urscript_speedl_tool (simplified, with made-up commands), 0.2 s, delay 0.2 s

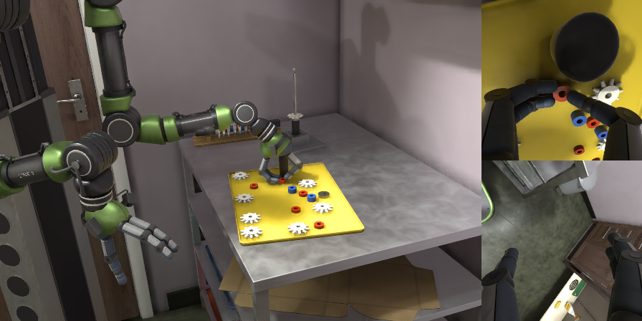R -227 531 771, 54 82 -18, 78 -57 -26, 126, tips 0 -75 146, 12 74 147, -12 74 147. L 80 624 1286, 14 99 -3, 97 -15 -21, 12, tips 0 15 128, 12 -14 130, -12 -16 130. Base. Camera 1435, -3 39 92, 100 7 0

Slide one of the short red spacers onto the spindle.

right: speedl(in_tool([0.000, 0.000, 0.000, 0.00, 0.00, 0.00]), a=5)
right: rq_move(0)
right: set_thumb([0.000, 0.000, 0.000])
right: set_index([0.000, 0.000, 0.000])
right: set_middle([0.000, 0.000, 0.000])
left: speedl(in_tool([0.075, -0.017, -0.192, 0.00, 0.02, -0.16]), a=5)
left: rq_move(255)
left: set_thumb([0.000, 0.000, 0.000])
left: set_index([0.000, 0.000, 0.000])
left: set_middle([0.000, 0.000, 0.000])
set_base([0.000, 0.000, 0.00])
